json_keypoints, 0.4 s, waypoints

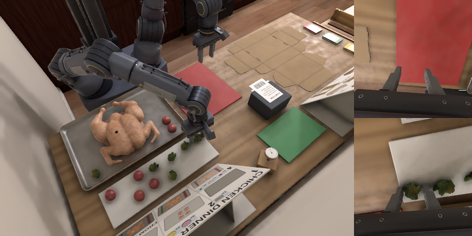R 585 82 24, 0 0 -100, -8 -100 0, 41. L 340 315 139, 0 0 -100, 0 -100 0, 49. Base. Camera 904 -173 742, -50 28 -82, 56 82 -7
{"right": {"points": [584.2, 82.1, 143.9, 586.9, 112.6, 23.9, 582.1, 51.4, 23.9]}, "left": {"points": [340.6, 315.7, 258.9, 340.4, 281.0, 139.0, 340.3, 349.6, 138.7]}, "base": [0.0, 0.0, 0.000]}

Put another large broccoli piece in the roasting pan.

{"right": {"points": [584.4, 82.5, 143.8, 586.8, 110.1, 23.8, 582.5, 54.9, 23.8]}, "left": {"points": [340.8, 315.4, 258.8, 340.5, 280.8, 138.9, 340.4, 349.5, 138.8]}}
